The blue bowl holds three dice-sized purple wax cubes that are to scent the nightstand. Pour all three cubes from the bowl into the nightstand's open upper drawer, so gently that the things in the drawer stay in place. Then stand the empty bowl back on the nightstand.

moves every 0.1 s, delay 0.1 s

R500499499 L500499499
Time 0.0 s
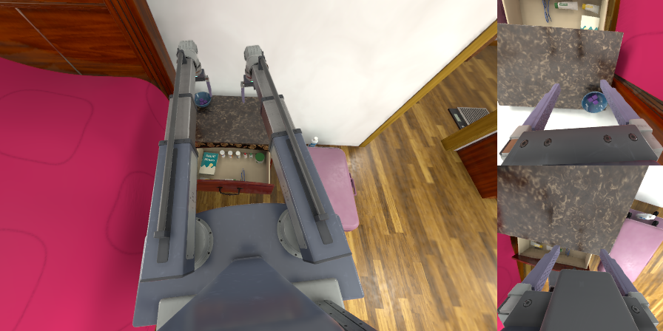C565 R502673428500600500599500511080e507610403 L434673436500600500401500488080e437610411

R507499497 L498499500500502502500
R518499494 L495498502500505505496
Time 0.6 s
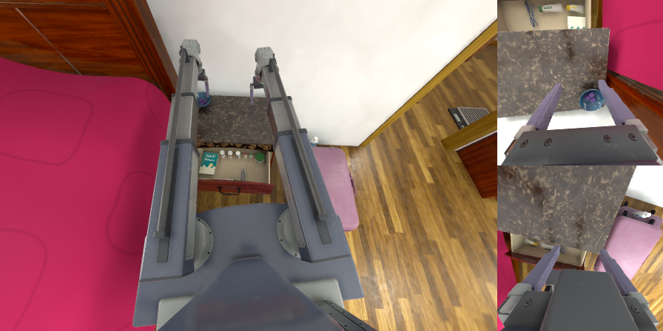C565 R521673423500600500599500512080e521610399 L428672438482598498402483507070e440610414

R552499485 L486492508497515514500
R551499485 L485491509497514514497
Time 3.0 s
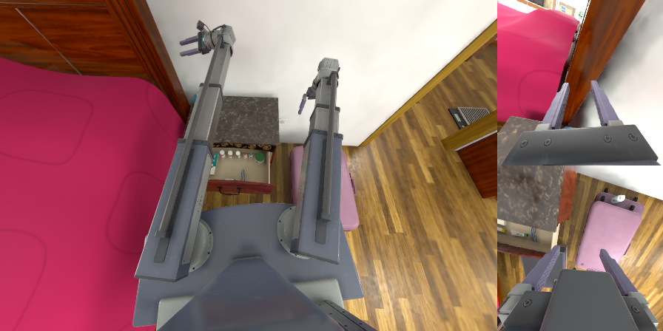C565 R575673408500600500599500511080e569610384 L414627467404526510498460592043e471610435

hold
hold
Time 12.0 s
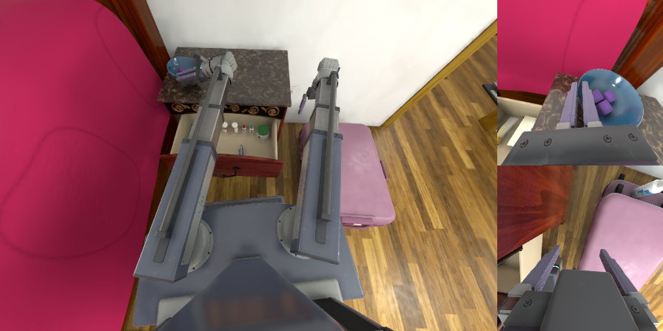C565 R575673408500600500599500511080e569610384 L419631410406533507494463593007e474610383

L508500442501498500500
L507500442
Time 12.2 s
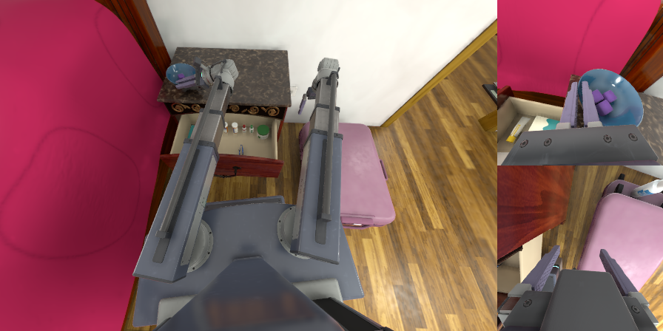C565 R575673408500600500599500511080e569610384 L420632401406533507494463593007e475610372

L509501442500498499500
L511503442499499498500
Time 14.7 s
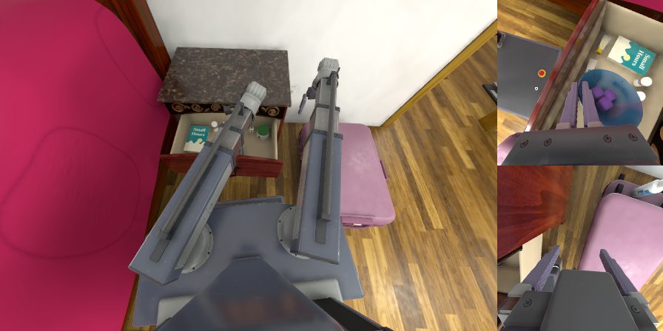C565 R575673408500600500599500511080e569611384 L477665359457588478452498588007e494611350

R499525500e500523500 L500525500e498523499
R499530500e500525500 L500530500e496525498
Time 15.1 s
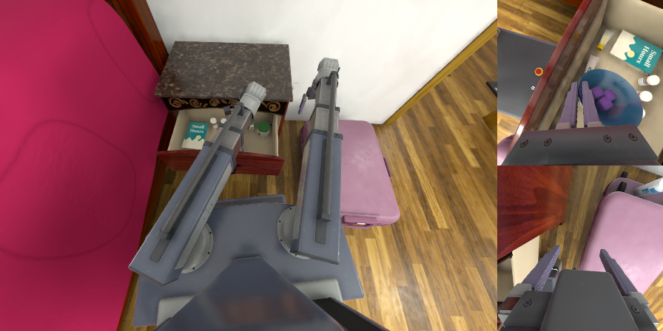C565 R574673408500600500599500511080e569610384 L477666359458588479452498588007e494610349

R500529500e500524500 L500527500e500524500
R500530499e500524499 L500527500e500524500
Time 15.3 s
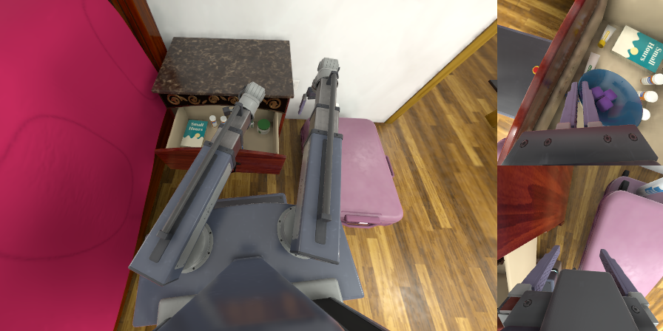C565 R574673409500600500599500511080e569612384 L477666359458588479452498588007e494612349

R500529499e500524499 L500527500e500524500
R500528500e500524500 L500526500e500524500
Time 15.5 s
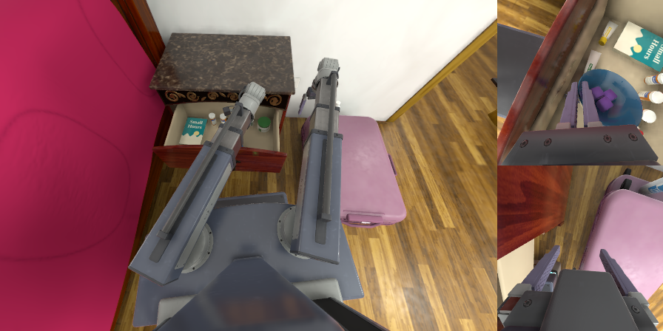C565 R574673408500600500599500511080e569610384 L477666359458588479452498588007e494610349

R500523500e500524500 L500521500e503524502
R500515500e500516500 L500513500e502516501
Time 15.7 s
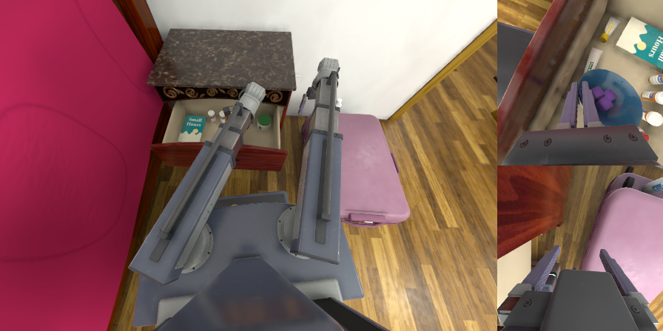C565 R575673408500600500599500511080e569610384 L477666359457588478452498588007e494610349

hold
hold
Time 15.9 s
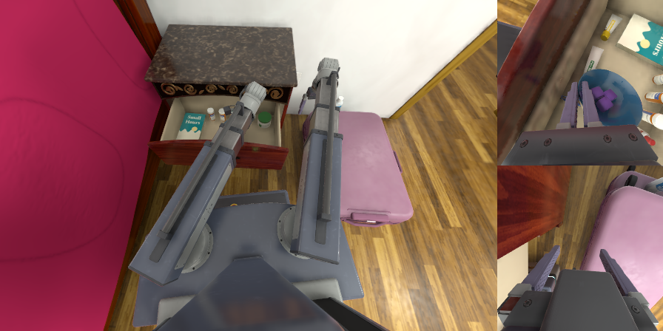C565 R575673408500600500599500511080e569610384 L477665359457587478452498588007e494610350

hold
hold
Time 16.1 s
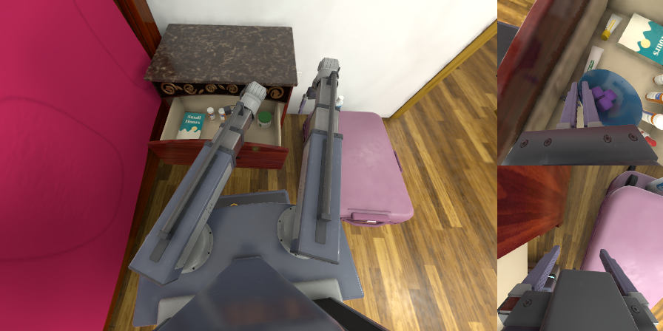C565 R575673408500600500599500511080e569610384 L477665359457587478452498588007e494610350

hold
L498504501501501494500
L495509503501502488500
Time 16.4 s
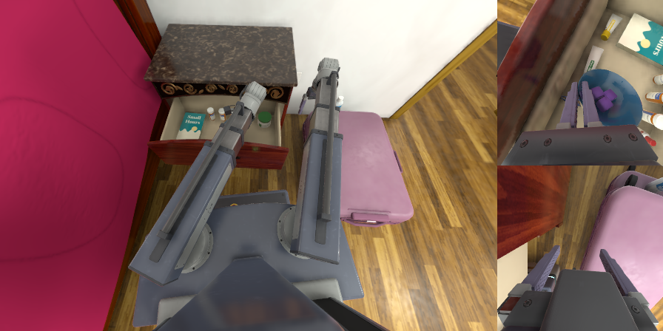C565 R575673408500600500599500511080e569610384 L477666359459589478452499588007e493610350

L493512505502502484500
L492511508503502482500
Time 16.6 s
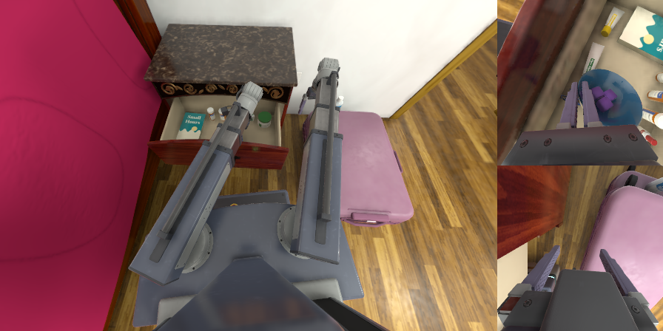C565 R575673408500600500599500511080e569610384 L476669360468593480454504589007e487610349

L491510509503503480500
L490507509503503480500
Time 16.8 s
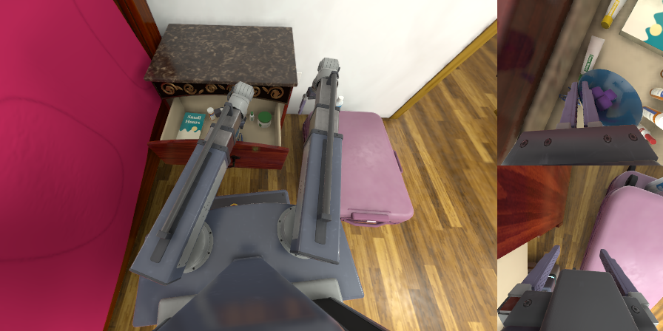C565 R575673408500600500599500511080e569610384 L474670362478596481455507589007e479610349

L491504508503502480500
L491501508503502481500
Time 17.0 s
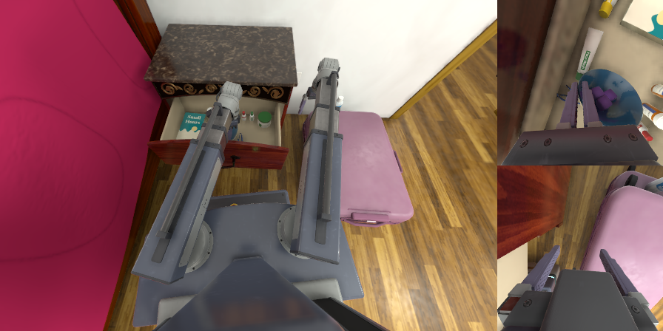C565 R575673408500600500599500511080e569610384 L472672364494598484459513590007e471610349

L490498506503501482500
L491496504502501483500
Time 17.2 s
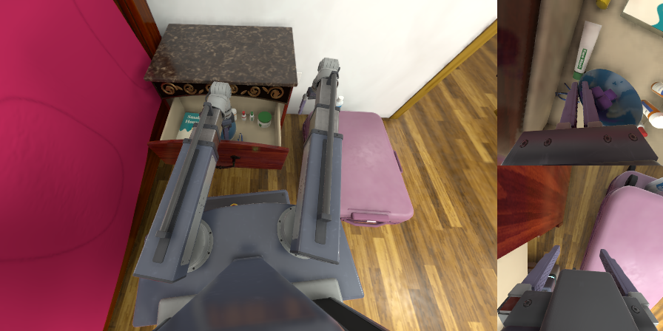C565 R575673408500600500599500511080e569610384 L470672365507599485462516591007e463610349

L492494501501500485500
L493493501500500486500
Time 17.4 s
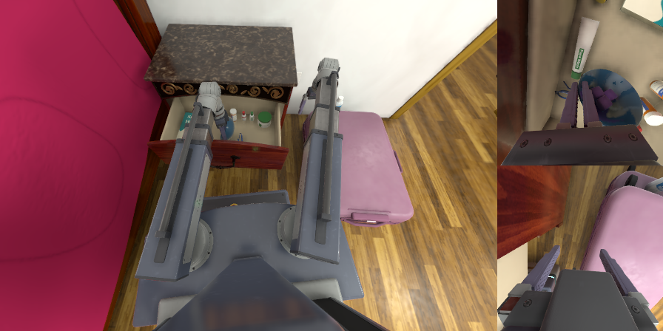C565 R575673408500600500599500511080e569610384 L469672366518597486464520591007e456610349

L493492500500500487500
L493490500500500487500
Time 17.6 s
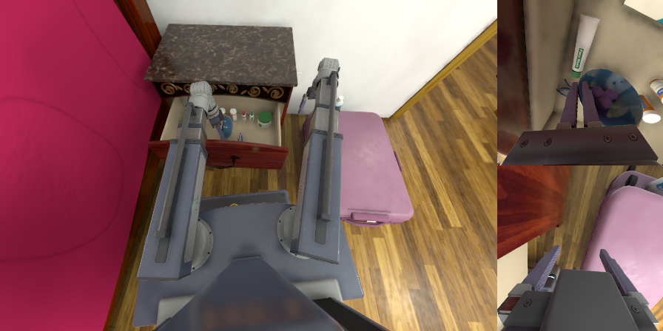C565 R575673408500600500599500511080e569610384 L468671366525596486466523591007e451610350

L493489500500500488500
L493489500500500488500
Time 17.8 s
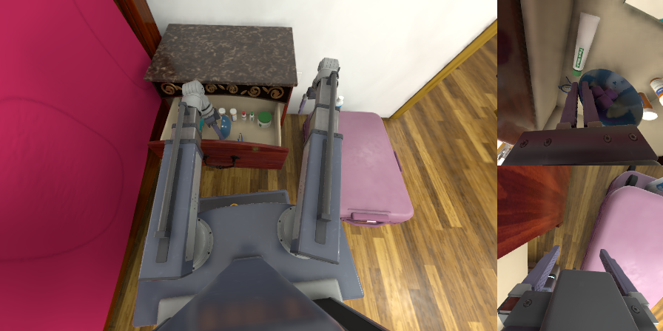C565 R575673408500600500599500511080e569610384 L466668366536592485469527591007e446610350

L493487500500500488500
L492486500500500488500
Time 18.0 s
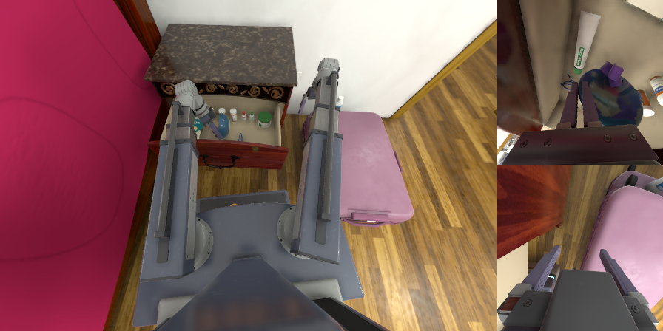C565 R575673408500600500599500511080e569610384 L465667366541590485471529591007e441610350

L492485501499500488500
L493485501499500488500
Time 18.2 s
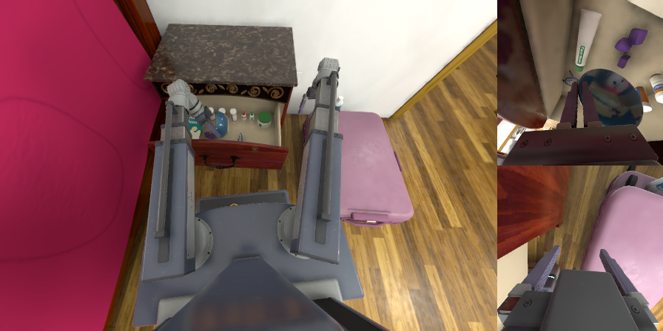C565 R575673408500600500599500511080e569610384 L463664366551585485474532591007e435610351

L493484500500500488500
L494485499500500489500
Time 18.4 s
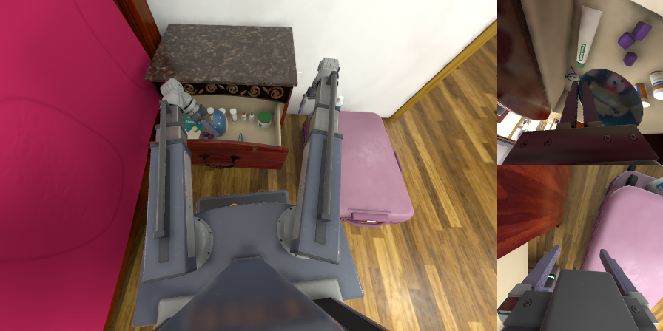C565 R575673408500600500599500511080e569610384 L462661366556581484476534591007e431610351

L495487498499500492500
L496490496498501495500
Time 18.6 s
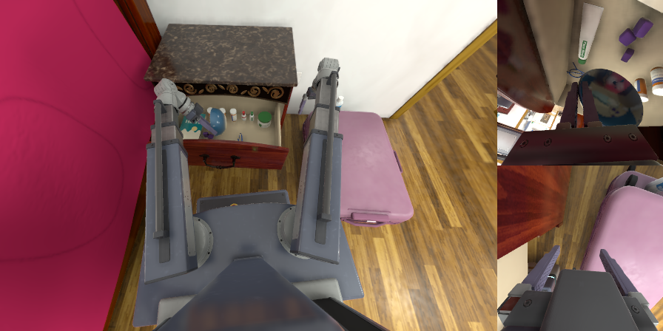C565 R575673408500600500599500511080e569610384 L461659366562577484479536591007e427610351

L499497491496501500500
L502503487494501506500
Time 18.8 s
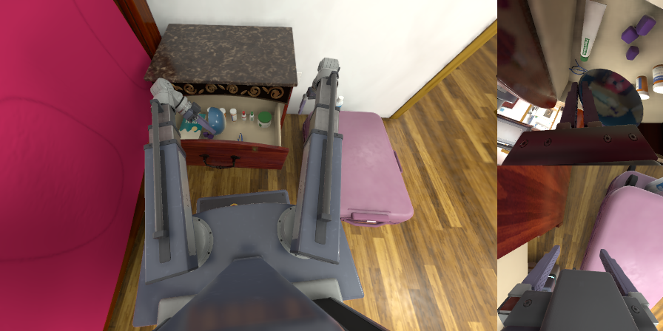C565 R575673408500600500599500511080e569610384 L460657364564575481480539590007e427610352

L505508486494501509500
L505508489495501510500
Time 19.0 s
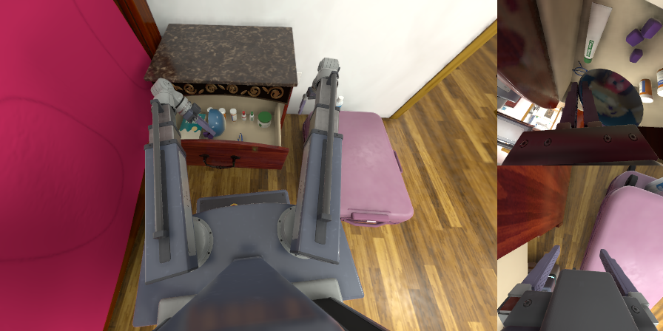C565 R575673408500600500599500511080e569610384 L461659362560577478479542588007e430610351

L503506494
L501502498499500503500
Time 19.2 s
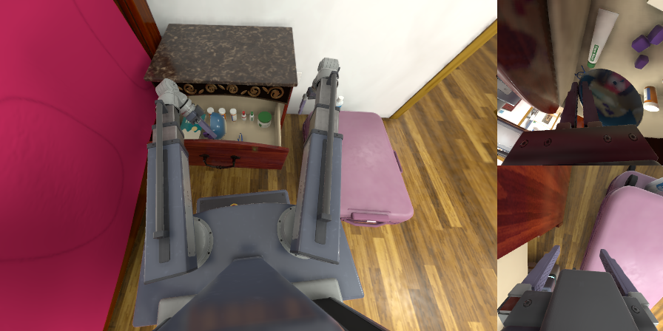C565 R575673408500600500599500511080e569610384 L462660360555580475477544587007e433610351

hold
hold
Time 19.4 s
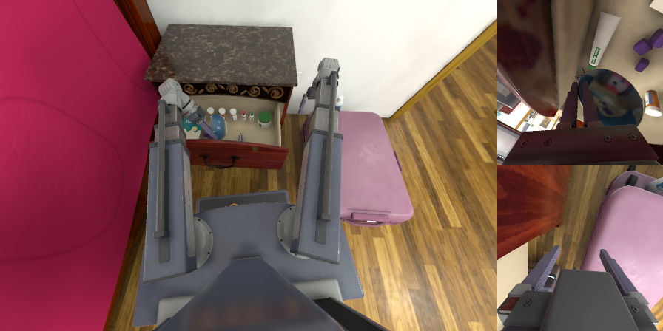C565 R575673408500600500599500511080e569610384 L462661360554580474476544587007e433610351

hold
hold
